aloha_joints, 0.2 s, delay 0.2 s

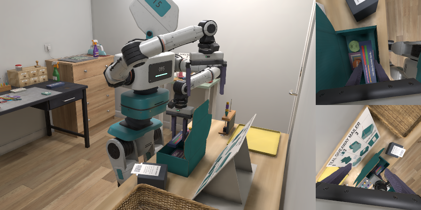R joints 120 28 -91 80 -66 104 -75, 480 -133 391, 4 3 -100, -75 -65 -5, 128. L joints 92 -3 -98 96 92 -82 19, 333 -89 118, 0 1 -100, -98 -18 0, 42. Torso joints 386. Base. Camera 973 -1104 691, -58 75 -32, 79 61 2
[1.613, -0.051, -1.714, 1.676, 1.603, -1.431, 0.334, 0.33, 2.096, 0.480, -1.582, 1.397, -1.157, 1.823, -1.309, 1.00, 0.386, 0.000, 0.000, 0.000]

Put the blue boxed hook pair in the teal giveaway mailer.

[1.511, -0.082, -1.838, 1.609, 1.499, -1.311, 0.307, 0.26, 2.096, 0.480, -1.581, 1.397, -1.156, 1.822, -1.309, 1.00, 0.386, 0.000, 0.000, 0.000]
